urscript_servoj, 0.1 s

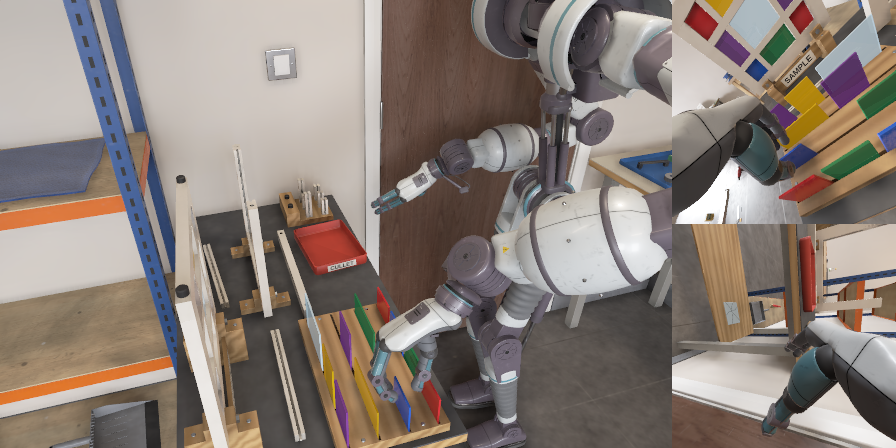R joints -38 6 -5 134 -28 -38 -25, 299 -269 -20, 37 -63 -69, 86 52 -1, 119, tips 21 -14 152, 30 130 154, 6 130 154. L joints 18 90 -50 120 12 -46 77, 474 536 72, 7 22 -97, -99 -12 -9, 31, tips 21 -32 153, 30 -84 154, 6 -84 155. Torso joints 568. Base. Camera 643 1110 774, -9 -85 -53, -99 13 -4
servoj([-0.6714, 0.1094, -0.0828, 2.3431, -0.4891, -0.6598, -0.4423]) # right
rq_move(0) # right
set_thumb([0.021, -0.014, 0.152]) # right
set_index([0.030, 0.130, 0.154]) # right
set_middle([0.006, 0.130, 0.154]) # right
servoj([0.3106, 1.5650, -0.8694, 2.1028, 0.2138, -0.7994, 1.3421]) # left
rq_move(188) # left
set_thumb([0.021, -0.032, 0.153]) # left
set_index([0.030, -0.084, 0.154]) # left
set_middle([0.006, -0.084, 0.155]) # left
set_torso([0.568])
set_base([0.000, 0.000, 0.0000])

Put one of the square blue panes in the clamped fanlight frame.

set_middle([0.006, 0.130, 0.155]) # right
servoj([0.3027, 1.5466, -0.8750, 2.0854, 0.1903, -0.7951, 1.3503]) # left
set_middle([0.006, -0.083, 0.155]) # left
set_base([0.000, 0.000, -0.0001])
